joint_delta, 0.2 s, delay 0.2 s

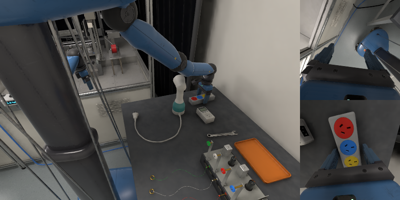R joints 60 42 30 1 -77 17, 354 -686 21, -2 8 -100, 98 22 0, 75. L joints -15 7 107 3 -108 138, 473 101 140, 9 -7 -99, -84 -53 -4, 94. Torso joints 777. Base. Camera -492 -262 695, 79 -5 -61, -9 -99 -4

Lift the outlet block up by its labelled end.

R500519453499527499500 B500500500
